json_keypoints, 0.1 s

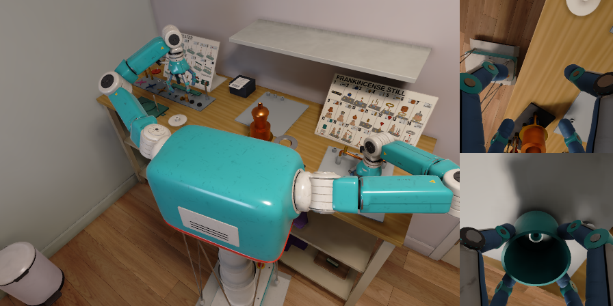R 322 -403 933, 0 0 -100, -40 -92 0, 62, tips 0 -38 123, 37 0 123, 0 37 123, -38 0 123. L 393 382 1177, 0 0 -100, 57 82 0, 80, tips 0 47 123, 47 0 123, 0 -46 123, -47 0 123. Base. Camera -469 -287 1798, 63 35 -70, 41 -91 -8
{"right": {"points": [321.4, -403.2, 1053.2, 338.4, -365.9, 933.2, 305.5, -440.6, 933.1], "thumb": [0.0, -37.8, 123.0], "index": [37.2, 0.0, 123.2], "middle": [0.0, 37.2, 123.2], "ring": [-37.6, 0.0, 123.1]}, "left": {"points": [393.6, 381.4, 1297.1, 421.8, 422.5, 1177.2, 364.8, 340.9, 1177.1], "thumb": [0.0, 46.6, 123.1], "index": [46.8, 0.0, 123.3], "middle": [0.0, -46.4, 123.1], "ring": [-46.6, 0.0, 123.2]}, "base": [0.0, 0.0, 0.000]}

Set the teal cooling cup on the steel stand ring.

{"right": {"points": [321.8, -401.0, 1068.9, 335.7, -370.6, 949.0, 309.0, -431.4, 948.8], "thumb": [0.0, -27.4, 120.4], "index": [18.1, 0.0, 117.5], "middle": [0.0, 17.3, 117.6], "ring": [-18.4, 0.0, 117.5]}, "left": {"points": [393.6, 381.4, 1297.1, 421.9, 422.7, 1177.2, 364.6, 340.8, 1177.1], "thumb": [0.0, 46.7, 123.1], "index": [47.1, 0.0, 123.3], "middle": [0.0, -46.7, 123.1], "ring": [-46.3, 0.0, 123.2]}}
